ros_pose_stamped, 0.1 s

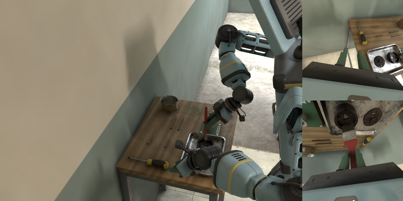R 375 55 153, 67 24 -71, -34 94 0, 19. L 438 367 180, 64 -30 -70, -42 -91 0, 30. Base. Camera 209 1133 1053, 30 -76 -57, -94 -33 -7
right_pose: {position: {x: 0.3749, y: 0.0552, z: 0.1531}, orientation: {x: -0.159, y: 0.910, z: 0.067, w: 0.378}}
right_gripper: {position: 0.0187}
left_pose: {position: {x: 0.4378, y: 0.3671, z: 0.1797}, orientation: {x: 0.902, y: -0.195, z: 0.375, w: 0.084}}
left_gripper: {position: 0.0304}
base: {forward: 0.0000, left: 0.0000, turn_left: 0.000}

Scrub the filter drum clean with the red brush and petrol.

right_pose: {position: {x: 0.3761, y: 0.0575, z: 0.1337}, orientation: {x: -0.159, y: 0.909, z: 0.068, w: 0.378}}
right_gripper: {position: 0.0003}
left_pose: {position: {x: 0.4380, y: 0.3672, z: 0.1794}, orientation: {x: 0.902, y: -0.195, z: 0.375, w: 0.084}}
base: {forward: 0.0001, left: 0.0000, turn_left: 0.000}
